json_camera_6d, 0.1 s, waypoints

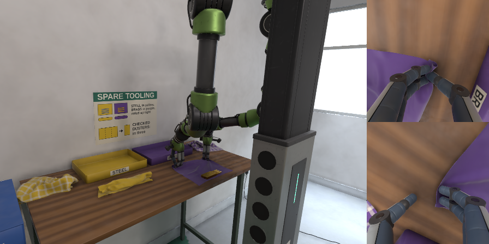R 143 215 1359, -3 97 25, -18 24 -95, 41, tips 0 -30 146, 12 29 147, -12 29 147. L -38 238 1210, -4 98 21, -66 -18 73, 0, tips 0 6 146, 12 -4 147, -12 -4 147. Base. Camera 1344, 4 -98 -21
{"right": {"position": [0.143, 0.215, 1.359], "rotation": [0.983, 0.077, -0.165, -0.179, 0.241, -0.954], "gripper": 0.041, "thumb": [0.000, -0.030, 0.146], "index": [0.012, 0.029, 0.147], "middle": [-0.012, 0.029, 0.147]}, "left": {"position": [-0.038, 0.238, 1.210], "rotation": [-0.746, 0.110, -0.657, -0.665, -0.178, 0.725], "gripper": 0.000, "thumb": [0.000, 0.006, 0.146], "index": [0.012, -0.004, 0.147], "middle": [-0.012, -0.004, 0.147]}, "base": [0.000, 0.000, 0.000]}

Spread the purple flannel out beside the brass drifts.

{"right": {"position": [0.143, 0.209, 1.358], "rotation": [0.984, 0.076, -0.162, -0.176, 0.247, -0.953], "gripper": 0.035, "thumb": [0.000, -0.027, 0.146], "index": [0.012, 0.026, 0.147], "middle": [-0.012, 0.026, 0.147]}, "left": {"position": [-0.038, 0.238, 1.210], "rotation": [-0.746, 0.110, -0.657, -0.665, -0.178, 0.725], "gripper": 0.000, "thumb": [0.000, -0.020, 0.129], "index": [0.012, 0.017, 0.136], "middle": [-0.012, 0.016, 0.136]}, "base": [0.000, 0.000, 0.000]}
